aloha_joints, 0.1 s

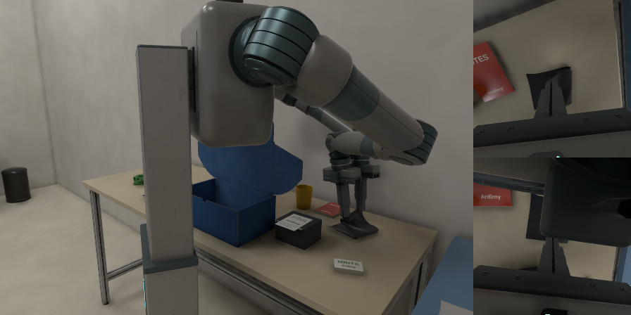R joints 63 -3 -96 82 57 -90 72, 524 111 79, 10 -13 -99, 28 -95 16, 2. L joints 79 29 -113 87 86 -54 -105, 611 135 78, -2 -16 -99, 27 -95 15, 2. Torso joints 877. Base. Camera -181 -764 528, 31 92 -23, 95 -32 0
[1.370, 0.509, -1.971, 1.522, 1.510, -0.935, -1.834, 0.01, 1.100, -0.049, -1.673, 1.423, 0.998, -1.565, 1.249, 0.01, 0.877, 0.000, 0.000, 0.000]

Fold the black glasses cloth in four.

[1.323, 0.564, -1.964, 1.517, 1.506, -0.861, -1.920, 0.01, 1.074, -0.140, -1.713, 1.300, 0.977, -1.564, 1.260, 0.02, 0.878, 0.000, 0.000, 0.000]
